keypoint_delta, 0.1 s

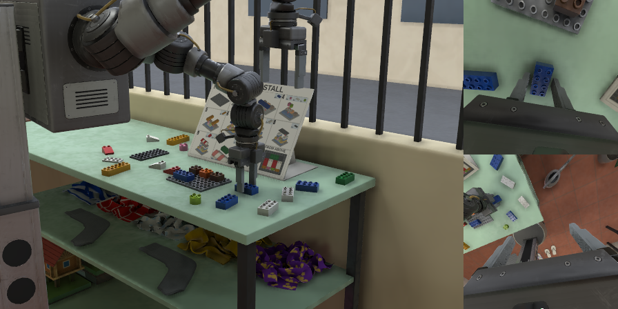R 114 197 1314, 0 100 0, 58 0 -81, 110. L 42 540 1564, 0 100 0, 66 0 75, 44. Base. Camera 560, 0 27 96, 100 0 0

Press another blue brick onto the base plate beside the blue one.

R500500500 L500500500500501500500501500
